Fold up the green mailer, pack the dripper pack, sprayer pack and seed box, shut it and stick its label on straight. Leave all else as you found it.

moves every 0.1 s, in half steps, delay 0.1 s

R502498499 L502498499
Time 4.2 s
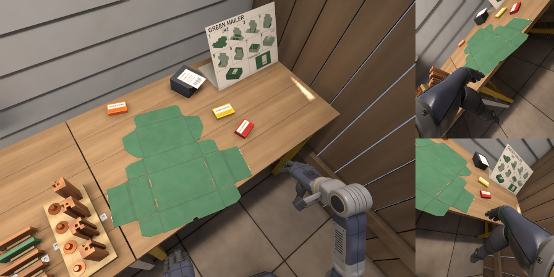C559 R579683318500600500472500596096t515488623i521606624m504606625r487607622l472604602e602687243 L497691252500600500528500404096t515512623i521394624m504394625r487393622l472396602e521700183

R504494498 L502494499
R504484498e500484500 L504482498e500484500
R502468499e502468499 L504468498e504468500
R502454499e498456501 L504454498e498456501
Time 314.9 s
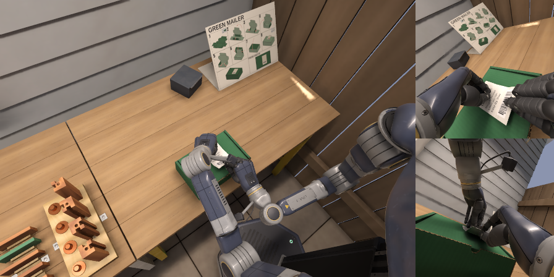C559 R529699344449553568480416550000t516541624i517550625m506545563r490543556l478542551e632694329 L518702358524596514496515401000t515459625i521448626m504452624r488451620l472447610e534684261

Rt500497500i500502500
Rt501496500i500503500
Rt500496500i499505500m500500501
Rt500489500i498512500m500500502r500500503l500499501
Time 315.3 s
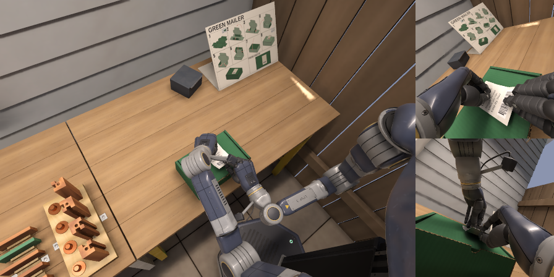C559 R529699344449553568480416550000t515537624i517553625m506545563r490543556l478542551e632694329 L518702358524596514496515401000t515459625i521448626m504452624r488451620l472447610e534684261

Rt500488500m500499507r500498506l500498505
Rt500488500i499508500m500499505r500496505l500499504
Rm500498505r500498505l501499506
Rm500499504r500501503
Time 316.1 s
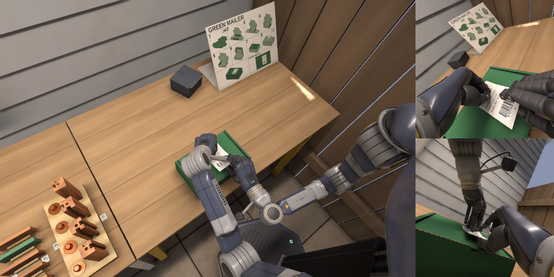C559 R529699345449553568480416550014t515524624i515565625m507543573r490541565l478539559e632694329 L518702358524596514496515401000t515459625i521449626m504452624r488451620l472447610e534684261

R503498494t501496500
R506498490499500498500
R511496483496500497500i500501500
R516496480495500496500
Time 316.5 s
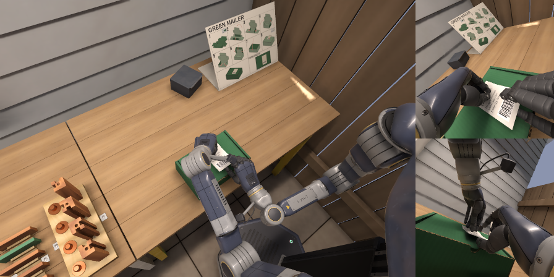C559 R530699343449554567479417551019t516522624i515568625m507543574r490540566l479539559e632693330 L518702358524596514496515401000t515459625i521449626m504452624r488451620l472447610e534684261

R518496479495500496500t500500501
R515496482496500497500t500502500
R511496487t499502500
R505496493t499503500
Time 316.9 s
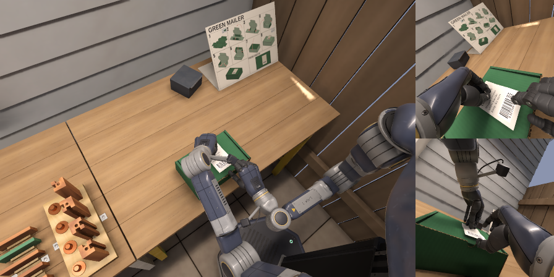C559 R533698339450557565477419554018t516523624i515568625m507543574r490540566l479539559e633693331 L518702358524596514496515401000t515459625i521449626m504452624r488451620l472447610e534684261

hold
hold
hold
R502500499499500498500
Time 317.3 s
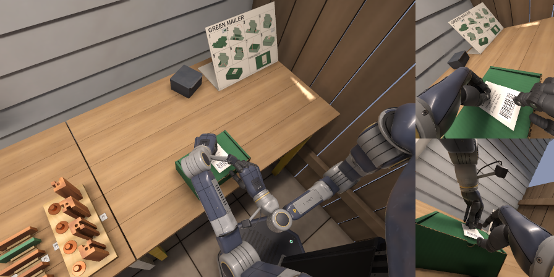C559 R533698338450557565477419554016t515525625i515568625m507543574r490540566l479539559e633693331 L518702358524596514496515401000t515459625i521449626m504452624r488451620l472447610e534684261

hold
hold
hold
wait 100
R517488518496490497500e537490521
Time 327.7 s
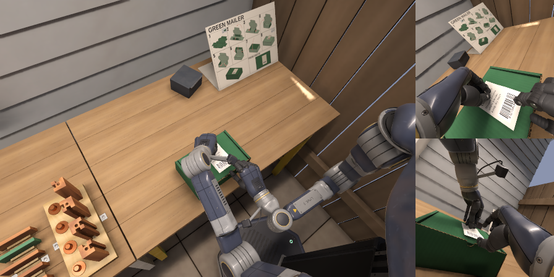C559 R534698338451558565477419554016t515525625i515568625m507543574r490540566l479539559e633693331 L518702358524596514496515401000t515459625i521449626m504452624r488451620l472447610e534684261

R533478539493480492500
R536482553493476492500
R532492558493476492500
R525498559493476492500
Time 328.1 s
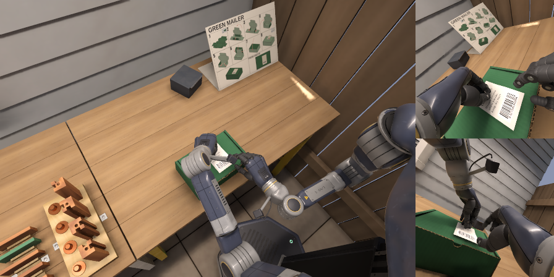C559 R539695347445563555465423553016t515525625i515568625m507543574r490540566l479539559e651686338 L518702358524596514496515401000t515459625i521449626m504452624r488451620l472447610e534684261

R522502556494478494500
R516510537496486497500
R509518516499494498500
R502520504 L502508495
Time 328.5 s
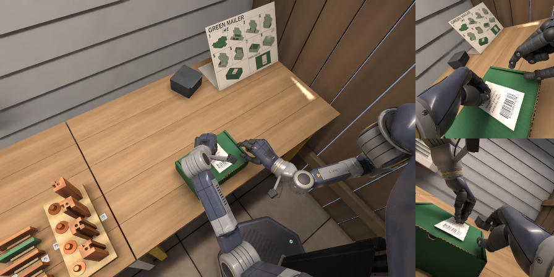C559 R544697357441567545455427551016t515525625i515568625m507543574r490540566l479539559e662679341 L518702358524596514496515401000t515459625i521449626m504452624r488451620l472447610e534684261

R499516498500500500500 L501506490
R499510498 L511504478
L520504466
R503500496 L528504460499498498500
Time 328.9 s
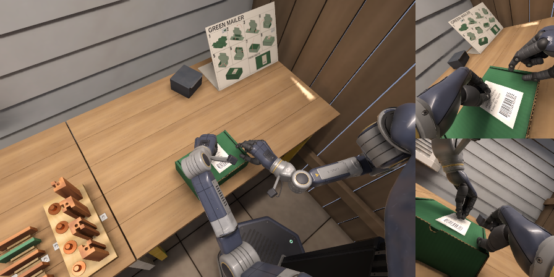C559 R543700357441568544455427551015t515526625i515568625m507543574r490540566l479539559e662679341 L519702355524596513496515401000t515459625i521448626m504451625r487449621l472447610e536686258

L530504459
L528504460
L528504460
L529504461
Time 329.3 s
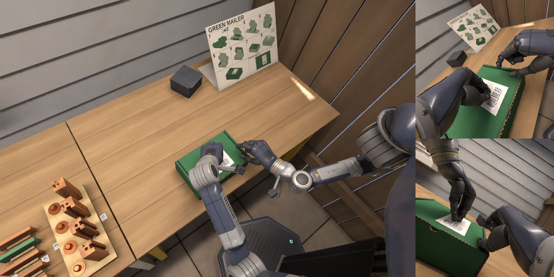C559 R544700357441568545454427551015t515526625i515568625m507543574r490540566l479539559e662679341 L524702347524596514497515401000t515459625i521448626m504451625r487449622l472447610e541690252

L531504465
L532504487
L534504511
L526502527
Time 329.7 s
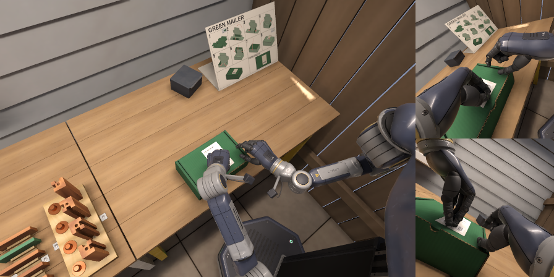C559 R544700357441568545454427551015t515526625i515568625m507543574r490540566l479539559e662679341 L531702343524596513497515401000t515459625i521448626m504451625r488450621l472447610e545692249

L512502534
L491502537
L476500540
L467500541
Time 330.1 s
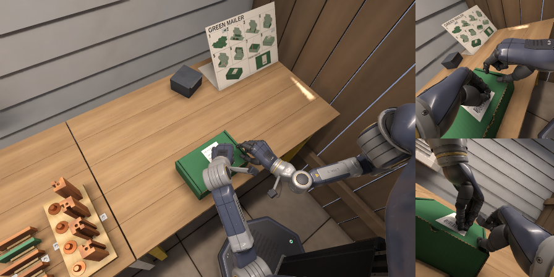C559 R544700357441568545455427551015t515526625i515568625m507543574r490540566l479539559e662679341 L532702351525596513497514401000t515459625i521449626m504451625r488452621l472447610e541689255

L466500542
L466500542
L466500537500500500500
L463502520
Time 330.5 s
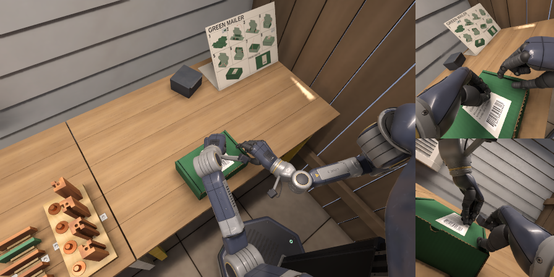C559 R544700357441568545454427551015t515526625i515568625m507543574r490540566l479539559e662679341 L524702360525596513496514401000t515459625i521448626m504451625r488452620l472447610e535684262

L462502502
R501492497t500499499 L465496485
R501482497 L466488475
R504460500t500499500 L472464470
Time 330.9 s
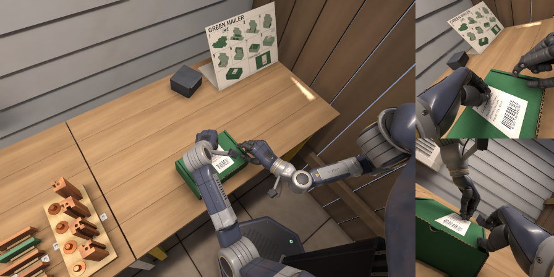C559 R544699357441568545454427551015t515525624i515568625m507543574r490540566l479539559e662679341 L517701360525596512496514401000t515459625i521448626m504451625r488450622l472447610e532682263

R514438504e515486507 L477440462
R541426516t500500501 L473434442
R568426529t500501500 L464438422
R580428534 L461442412
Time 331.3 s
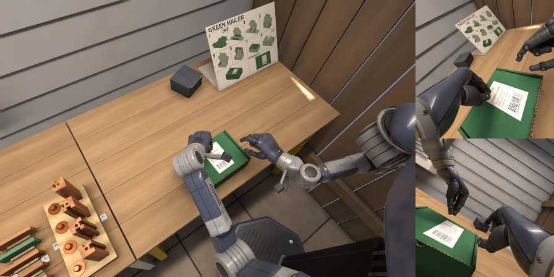C559 R550685360441568544454427551016t515525625i515568625m507543574r490540566l479539559e671669343 L510689350524596513497514401000t515459625i521448626m504451625r487449622l472447610e529682260

R575432532 L459442408
R545456519 L457442409
R515484506 L458444416
L469460435
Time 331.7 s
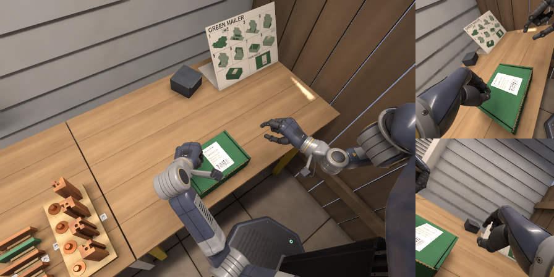C559 R562674365441568544454427551015t515526624i515568625m507543574r490540566l479539559e682654344 L501677331524596513497515401000t515459625i521448626m504451625r487449622l472447610e524680255

L482476459
L493486483
L499494494
hold
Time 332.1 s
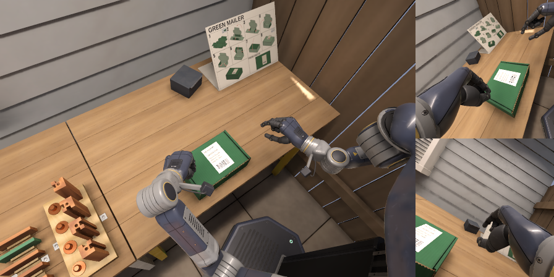C559 R562674365441568545454427551015t515526624i515568625m507543574r490540566l479539559e682654344 L497672324525596513496514401000t515459625i521448626m504451625r487449622l472447610e522679254

hold
hold
hold
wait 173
L535524522
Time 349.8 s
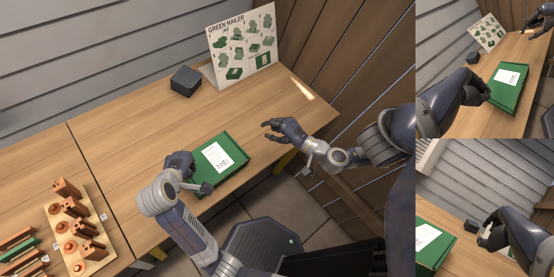C559 R562674365441568545454427551015t515526624i515568625m507543574r490540566l479539559e682654344 L497672324525596513496514401000t515459625i521448626m504451625r487449622l472447610e522679254

L569548547
R504498498 L584558554
L583556555
L582556553
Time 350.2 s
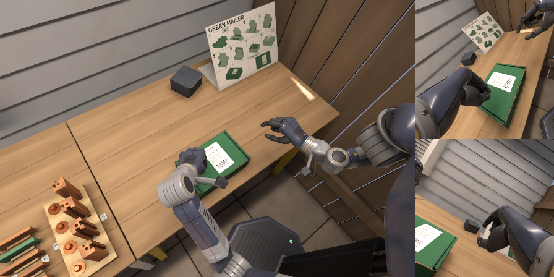C559 R562674365441568545454427551015t515526624i515568625m507543574r490540566l479539559e682654344 L511683333525596512496514401000t515459625i521448626m504451625r487449622l472447610e532686254

L578558551
L566558541
L553556530
L533548514
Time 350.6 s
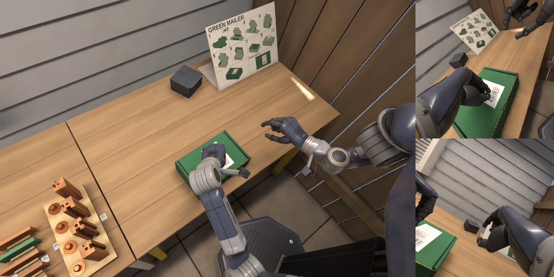C559 R562674365441568545454427551015t515526624i515568625m507543574r490540566l479539559e682654344 L527695344525596512496513401000t515459625i521448626m504451625r487449622l472447610e541689252

L514540504
L504528498
L501516497
hold
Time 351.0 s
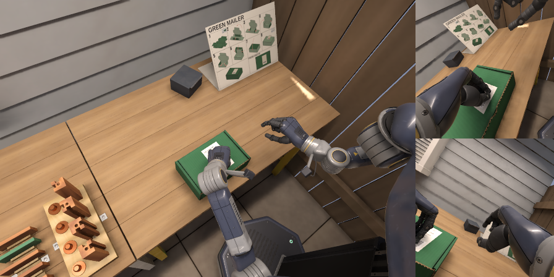C559 R562674365441568545455427551015t515526624i515568625m507543574r490540566l479539559e682654344 L530702345524596513496515401000t515459625i521448626m504451625r488450621l472447610e543691250

L502512495
R499500498
hold
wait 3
R498500496
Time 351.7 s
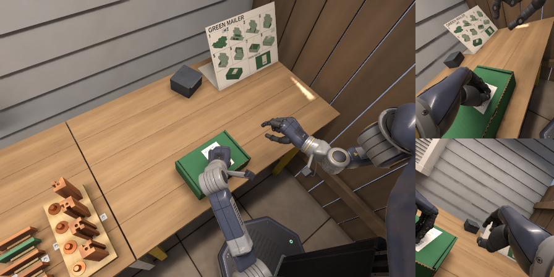C559 R562674365441568545455427551015t515526624i515568625m507543574r490540566l479539559e682654344 L530702346524596514496515401000t515459625i521449626m504451625r488450621l472447610e543691250

hold
hold
R499498498
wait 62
Rt500492500i500507500 L499480494
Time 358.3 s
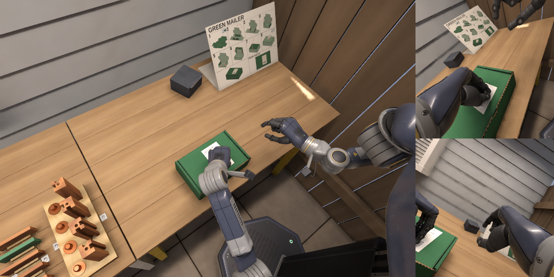C559 R562674365441568545455427551015t515526624i515568625m507543574r490540566l479539559e682655344 L530702345524596514496515401000t515459625i521449626m504451625r488450621l472447610e543691250

Rt500484500i500516500 L494450489m500499500r500498501l500499500
Rt500477500i500523500 L473432471t500510502i500489503m499489503r499486504l497489502
Rt500474500i500525500 L452432449t500535503i501469504m499468505r499467505l496469501
Rt500479499i500518499 L438434436t500550499i500450499m500449501r499455501l499457495
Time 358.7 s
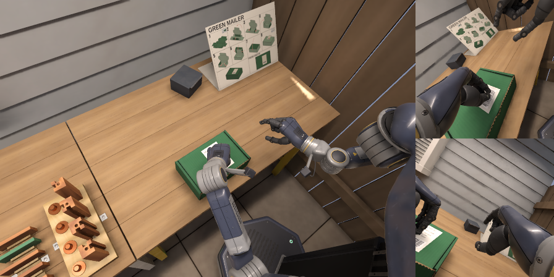C559 R562674365441568544454427551044t515506625i515589626m507543574r490540566l479539559e682655344 L526692341524596513497514401005t515464626i521442628m504444627r487441624l470440611e539689252

Rt500486498i500512498 L433436432t500542496i499461496m501461498r501460496
L431438433i499475495
L431438433m500490497r501489497l502490495
L433438432
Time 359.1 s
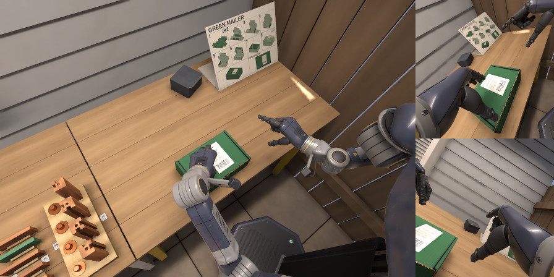C559 R562674365441568545454427551071t515488623i515605624m507543574r490540566l479539559e682655344 L511678327524596513497514401096t515511623i521398625m504399627r487395622l470401605e529685252

L436440433e441468491
Re498498508 L447450445e443468479
L459462459e452472471
L479480478e471482480
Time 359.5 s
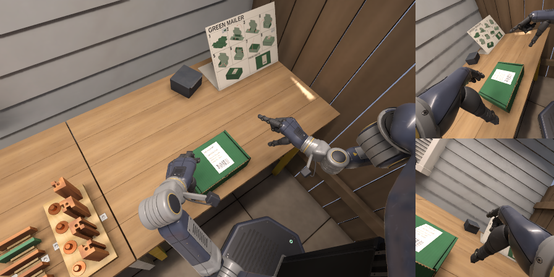C559 R562674365441568544454427551071t515488623i515605624m507543574r490540566l479539559e682654345 L498666315525596513497514401096t515512623i521395625m504394625r487393622l472396602e518678249

hold
hold
hold
hold
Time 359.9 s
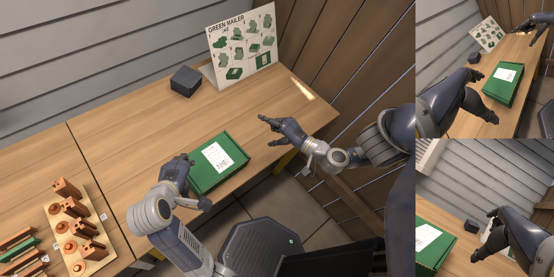C559 R562674365441568545454427551071t515488623i515605624m507543574r490540566l479539559e682654345 L496665313525596513496514401096t515512623i521395625m504394625r487393622l472396602e517677248

hold
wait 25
R504500498
hold
hold
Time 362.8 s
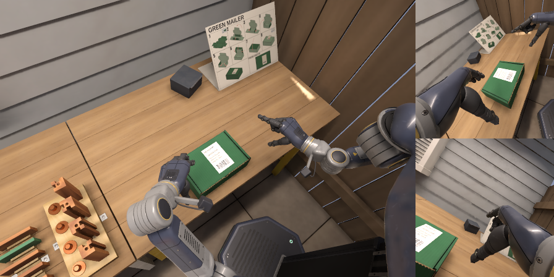C559 R562674365441568545454427551071t515488623i515605624m507543574r490540566l479539559e682654345 L496665313525596513496514401096t515512623i521395625m504394625r487393622l472396602e517677248

hold
hold
hold
R502498499
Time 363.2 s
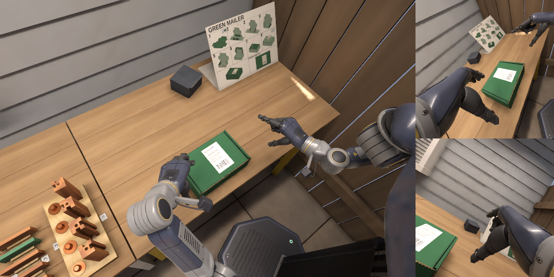C559 R562674365441568545454427551071t515488623i515605624m507543574r490540566l479539559e682654345 L496665313525596513496514401096t515512623i521395625m504394625r487393622l472396602e517677248

hold
hold
hold
hold
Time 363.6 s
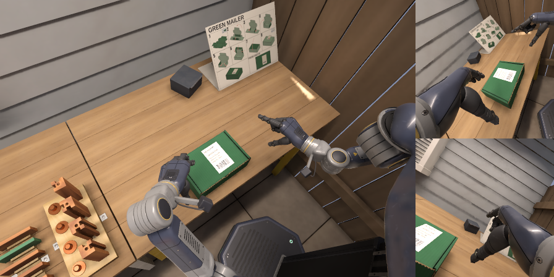C559 R562674365441568545454427551071t515488623i515605624m507543574r490540566l479539559e682654345 L496665313525596513496514401096t515512623i521395625m504394625r487393622l472396602e517677248

done
